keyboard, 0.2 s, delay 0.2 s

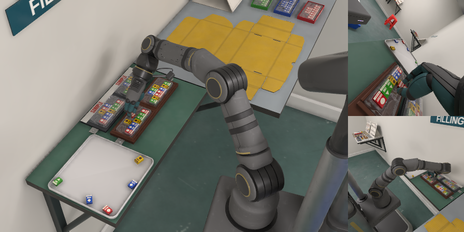R -124 986 962, -19 98 -8, -43 -16 -89, 5, tips 13 27 104, 13 52 105, 5 37 56. Base. Camera 1829, 1 72 69, 100 -1 0

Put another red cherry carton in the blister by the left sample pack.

> f1 x5
